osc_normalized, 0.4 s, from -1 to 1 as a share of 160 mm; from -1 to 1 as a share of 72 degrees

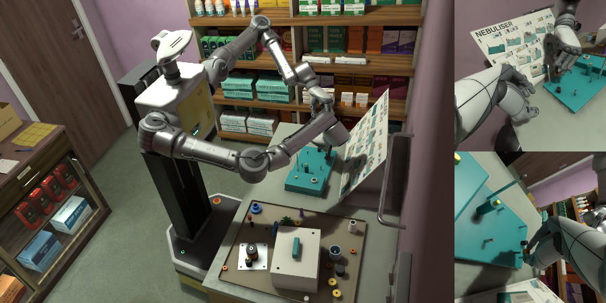R 595 206 72, 14 47 -87, -96 29 1, 4, tips 16 37 133, 17 65 135, 7 49 68, -11 46 60. L 524 354 108, 2 -37 -93, -97 21 -11, 32, tips 15 -27 134, 25 -74 136, 7 -75 135, -11 -43 71. Base. Camera 961 -970 1168, -46 61 -65, 87 46 -18

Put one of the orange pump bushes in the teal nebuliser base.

[-0.005, 0.024, -0.031, 0.000, -0.004, 0.012, 1.00, 0.000, 0.000, 0.000, 0.000, 0.000, 0.000, 0.000, 0.000, 0.000, 0.000, 0.000, 0.000, 0.000, 0.000, 0.000, 0.000, 0.000, 0.000, 0.39, 0.000, 0.000, 0.000, 0.000, 0.000, 0.000, 0.000, 0.000, 0.000, 0.000, 0.000, 0.000, 0.000, 0.000, 0.000]
